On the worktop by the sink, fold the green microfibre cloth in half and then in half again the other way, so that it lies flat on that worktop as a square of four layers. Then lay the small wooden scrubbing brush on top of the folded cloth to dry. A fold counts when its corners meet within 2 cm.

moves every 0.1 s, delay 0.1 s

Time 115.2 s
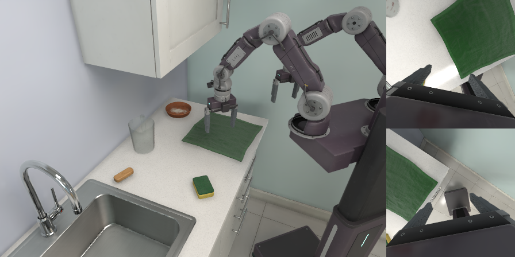C535 R612677565500600500594500535110e655574533 L530685513500600500594500535110e568570493

R501499499 L501499499
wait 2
R502499500e502503499 L502498500e503503498
Re503506498 Le505505497
Re504507497 Le506507496
Re504508496 L501498499e506507496
R501498499e504510496 Le507509496
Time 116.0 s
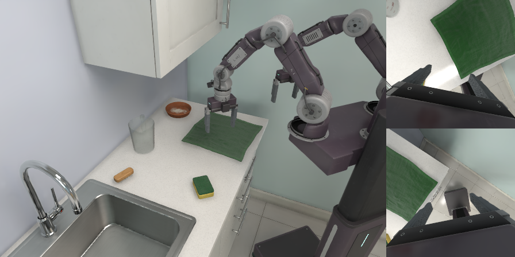C535 R613677565500600500594500535110e656576532 L530685514500600500594500535110e570571492

Re505512496 Le508511495
Re505513496 Le509512495
Re505514496 Le509513495
Re505515496 Le509514495
Re505516496 Le509515495
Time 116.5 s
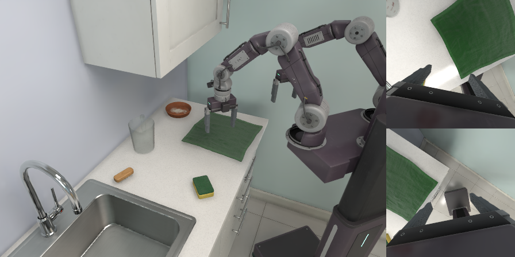C535 R613677565500600500594500535110e659582530 L530685514500600500594500535110e574577489

Re505517496 Le509515495
Re504517497 Le508516495
Re504517497 Le508516496
Re503518497 Le507516496
Re503518498 Le507517496
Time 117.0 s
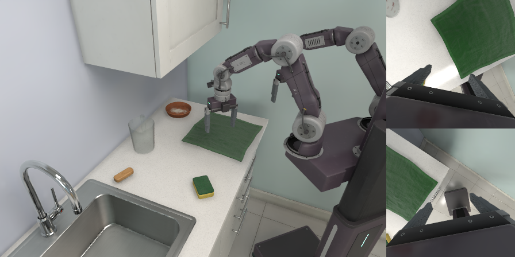C535 R613677565500600500594500535110e662591528 L530685513500600500594500535110e579585486

Re503519498 Le507517496
Re502519498 Le506518497
Re502518499 Le505517497
R501500500e501516499 Le504515498
Re501513500 L501500500e503512498
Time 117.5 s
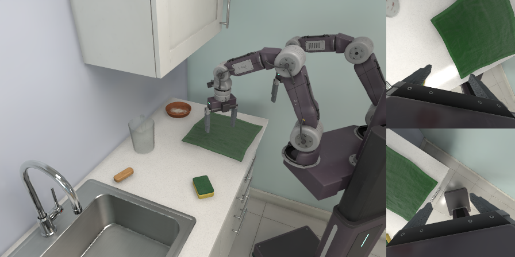C535 R613677565500600500594500535110e663600527 L530685513500600500594500535110e583594484

Re500510500 Le502509499
R501501499e500507500 Le501507499
Re500505500
R502500499
hold
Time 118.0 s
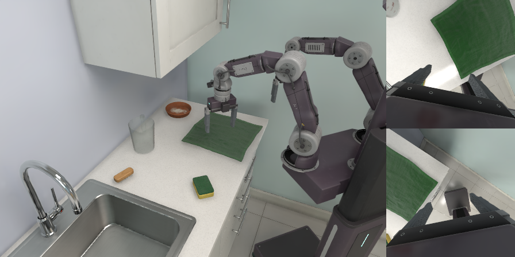C535 R612677565500600500594500535110e664605527 L530685514500600500594500535110e584599484

hold
R499502500500498500497 L502501506501498501497
R497504501500496501487 L503502516502496502487
R493507502501493501500 L503504530503493503500
R490510502501490501489 L504506542505491504489
R488512503501488501500 L504508550506489505500
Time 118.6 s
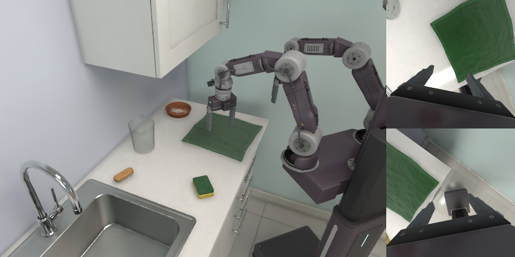C535 R611679565500600501592500540097e662606527 L531686520498600502592501540097e584599486

R487512503501488501489 L504508553507488505489
R487513503501488501500 L505508554507487505500
R487512502501488501490 L505508554507487505490
R488512502501487501500 L505507554507488506500
R488512503501487502489 L505507554508488506489
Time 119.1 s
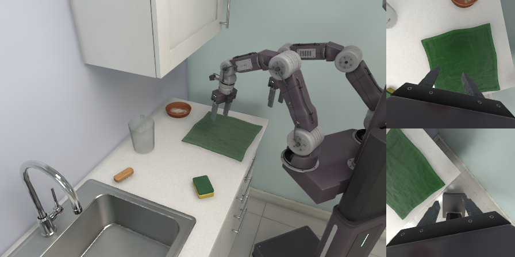C535 R603686567498600502580500559065e657611530 L532691548487599510580504560065e583603497

R487512503501488502500 L505507554508488505500
R487512502501488501489 L505508553507488505489
R487513502501488501500 L504508553507488506500
R487513503501488502489 L504508554507487506489
R488514503502487502500 L503510553508487506500
